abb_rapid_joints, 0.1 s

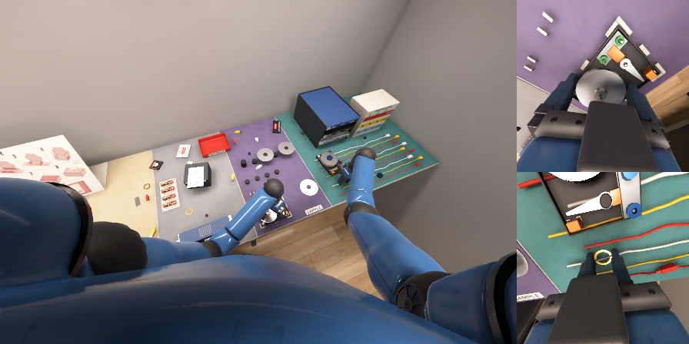R joints 18 34 53 0 -86 -45, 601 -380 12, 0 0 -100, 45 -89 0, 32. L joints -36 4 98 0 -102 5, 388 -7 24, 0 0 -100, -51 -86 0, 93. Torso joints 730. Base. Camera 98 10 821, 52 7 -85, 14 -99 0
T_ROB_R: MoveAbsJ [17.5,33.6,52.7,0.1,-86.2,-44.6], vmax, fine, tool0;
T_ROB_R: g_MoveTo 31.6;
T_ROB_L: MoveAbsJ [-35.9,4.0,98.4,-0.2,-102.5,5.0], vmax, fine, tool0;
T_ROB_L: g_MoveTo 92.8;
Set_torso [730.0];
Set_base [0.0,0.0,0.0];

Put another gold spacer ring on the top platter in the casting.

T_ROB_R: MoveAbsJ [17.5,33.4,53.1,0.1,-86.5,-44.6], vmax, fine, tool0;
T_ROB_R: g_MoveTo 21.7;
T_ROB_L: MoveAbsJ [-35.9,4.2,98.4,-0.2,-102.6,5.0], vmax, fine, tool0;
T_ROB_L: g_MoveTo 94.0;
